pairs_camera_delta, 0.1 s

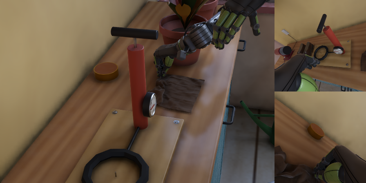R 87 -68 1297, -11 74 67, -86 -40 30, 0, tips 14 40 126, 23 50 125, 3 49 126, -13 47 122, -28 49 109. L 247 -137 879, 6 83 56, 93 -25 26, 96, tips 15 12 123, 21 -106 124, 4 -106 125, -13 -107 122, -28 -104 102. Camera 700, -6 -83 -56

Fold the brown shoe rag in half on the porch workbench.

R: position x=+2 y=-2 z=-3 rotation rx=-0.3 ry=-0.1 rz=-0.2 thumb thumb_x=+3 thumb_y=+27 thumb_z=-10 index index_x=-3 index_y=-13 index_z=-5 middle middle_x=+2 middle_y=-7 middle_z=-4 ring ring_x=+0 ring_y=+1 ring_z=+0 little little_x=+0 little_y=+1 little_z=+0 | L: position x=+0 y=+0 z=+0
